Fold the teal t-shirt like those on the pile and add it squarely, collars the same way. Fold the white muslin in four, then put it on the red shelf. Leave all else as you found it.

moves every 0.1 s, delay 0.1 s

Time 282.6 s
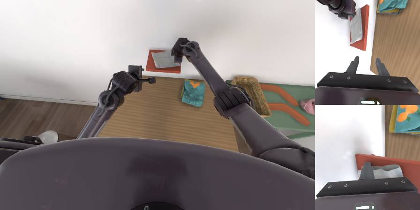C562 R534632413510576564492565424000e564587295 L479614354516564575494577436050e418619250

R501502490
R501502490
R500502491
R500502491
R501502492
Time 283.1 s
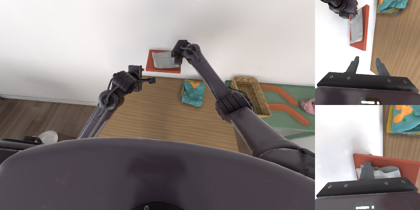C562 R533632409510576564492565424000e566590293 L479614354516564575494577436050e418619250

R501502493
hold
R501502496
hold
hold
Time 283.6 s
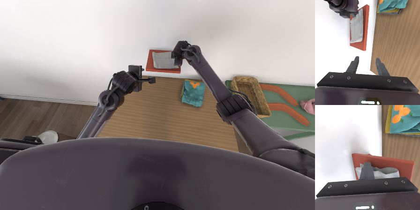C562 R533632407510576564492565424000e568592291 L479614354516564575494577436050e418619250

hold
R500501498
R500501500
R501501502500500500500
R501501503
R501501503
R500501502
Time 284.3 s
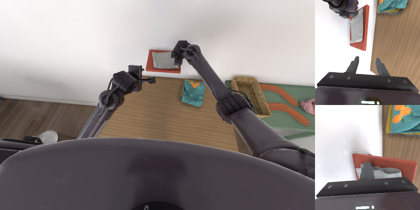C562 R533632408510576564492565424000e567591292 L479614354516564575494577436050e418619250

R501501501
R501501500
hold
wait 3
R501499499
R502498499
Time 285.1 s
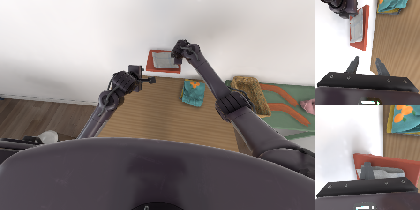C562 R533632409510576564492565424000e566590293 L479614354516564575494577436050e418619250

R503495499
R503491498
R503489499
R503489502
R504490506
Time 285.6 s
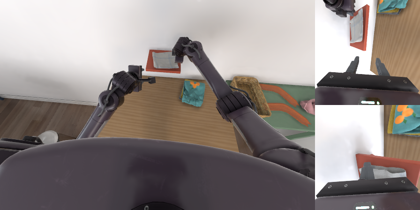C562 R535628410510576564492565424000e567589293 L479614354516564575494577436050e418619250

R503490509
R502491509
R501494506
R502496502
hold
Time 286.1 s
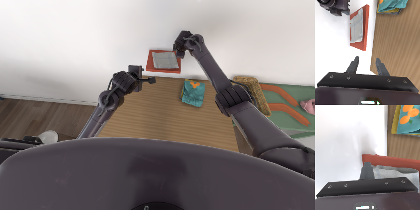C562 R536625414510576564492564424000e564585296 L479614354516564575494577436050e418619249

hold
hold
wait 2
R498502500
R495508504
R494511505
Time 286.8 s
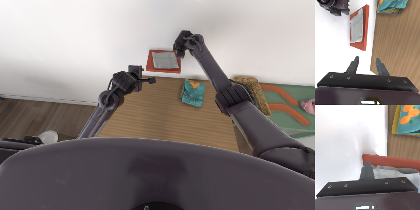C562 R536625415510576564492565424000e564584297 L479614354516564575494577436050e418619250

R495510504
R496509502500500500500
R498509500
R500508498
R500506497
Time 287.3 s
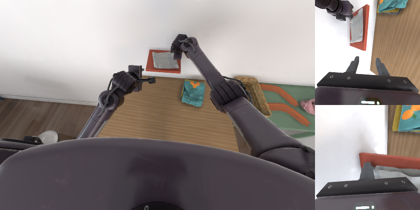C562 R533631418510577564492564424000e559581298 L479614354516564575494577436050e418619250

R500506497
R500507497499500500500
R501506498
R501505498
R501504498
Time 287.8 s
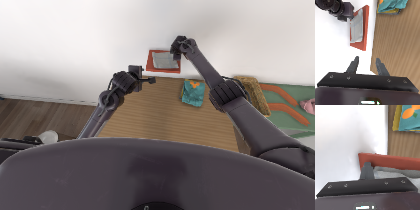C562 R533632419510576564492565424000e558581299 L479614354516564575494577436050e418619251

R501504499
R501503500
R501503501
R501503502
R501503502
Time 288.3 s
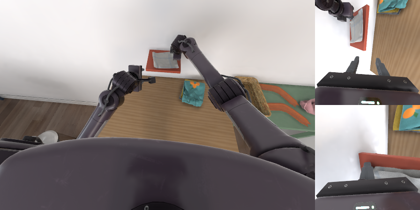C562 R533632420510576564492565424000e556579300 L479614354516564575494577436050e418619250

R502503501
hold
hold
hold
R502499497
R503498497
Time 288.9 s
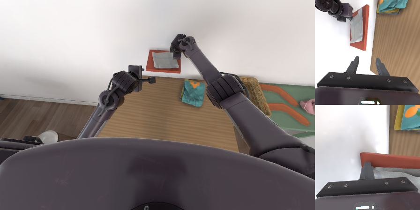C562 R532632421510576564492565424000e554577301 L479614354516564575494577436050e418619250

R504495497
R504490496
R504486493
R504484490
R503483487
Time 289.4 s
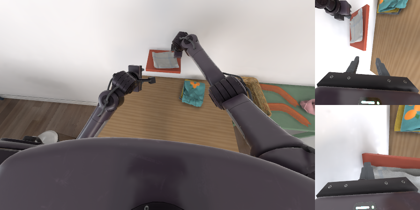C562 R534628420510577563492564424000e558579299 L479614354516564575494577436050e418619249

R503483483
R502485484
R502489488
R501494493
hold
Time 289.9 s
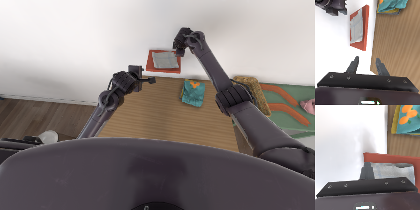C562 R535621413510577564492564424000e565585296 L479614354516564575494577436050e418619250

hold
R500498493
R500495486501500501510 L500500498500500500505
R500494480501499501507
R500493476502499501508 L500500497500500501508
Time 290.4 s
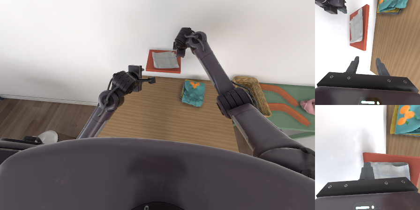C562 R535619410510576564492564424000e567587294 L479614354516564575494577436050e418619249

R501493473502499501500 L500501498
R502494472501499501510 L499502498501500500508
R502495471501499501500 L498502498
R502496471502499501500 L498502498500500500504
R503496471502499501500 L499502498
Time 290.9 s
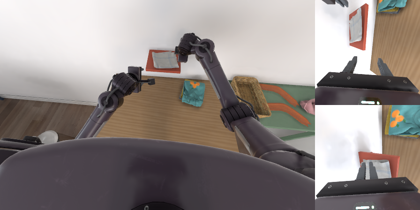C562 R535616396507574566492567426010e573598285 L478615353516563576493577437062e416618249

R504497471502499501505 L498503498500500500504
R504499471501498501500 L498503498
R504500471501498501516 L498503497500500500506
R504500471502499502500 L497503498
R505501471502499502518 L497503498500500500505
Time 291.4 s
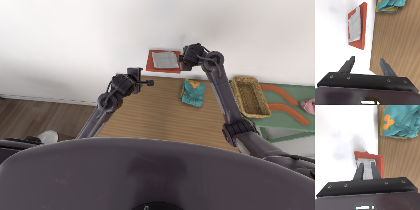C562 R537615380504572569493569428029e577607273 L477617353516564575493577436076e415618247

R507503471501498501500 L497504498
R508504471501498501518 L497504498500500500506
R509505471502498502500 L496504498
R510507471502498502518 L495505498500500500506
R511508471502498501500 L495505498
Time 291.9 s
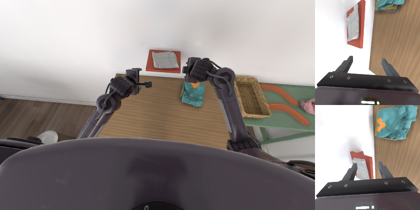C562 R541617364499569572493572431063e581614257 L475619353516564575493577436087e416618244

R512509471502499501516 L495505499500500500504
R511509473501499502500 L495506498
R510509475501498502508 L495505498500499500503
R509508480 L496503499
R506506485501499500500 L497503499
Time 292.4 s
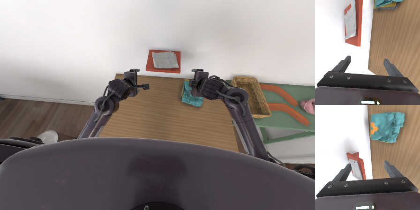C562 R547622349494567574493574433101e593613239 L472623353516564575494577436100e415618241

R503503492
hold
hold
hold
hold
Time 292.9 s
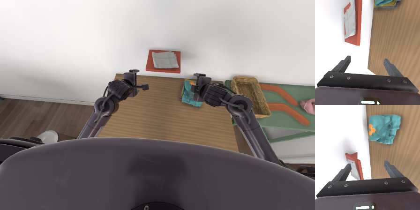C562 R549624346494566575493574433101e598610234 L471624353516564575494577436100e415618240

hold
hold
L499500499
hold
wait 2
R500501499e498503500 L500501498
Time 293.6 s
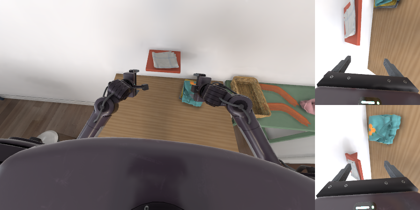C562 R549624346494566574493574433101e598610234 L471624353516564575494577436100e415618240

R500507499e498509500 L500507498e498507502
R500515499e499516501 L499515499e498515502
R499522499e502518500 L499521500e498519501
R499525499e505516499 L500524499e497519500
R500521499e503518500 L500521499e499519500
